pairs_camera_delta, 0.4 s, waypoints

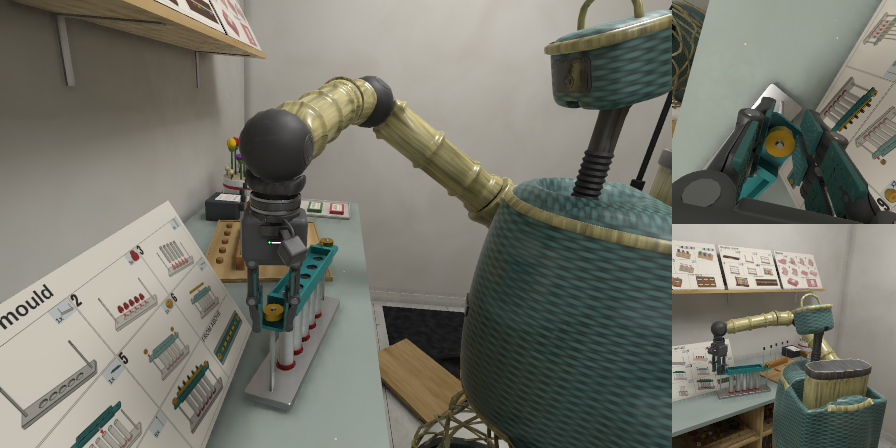R -89 123 511, -8 94 34, -99 -2 -17, 29. Base. Camera 474, 8 -93 -35

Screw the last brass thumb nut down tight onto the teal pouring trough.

position x=-11 y=-4 z=+2 rotation rx=-4.0 ry=+45.7 rz=+17.2 grip=-6 | base forward=+0 left=+0 turn_left=+0.0
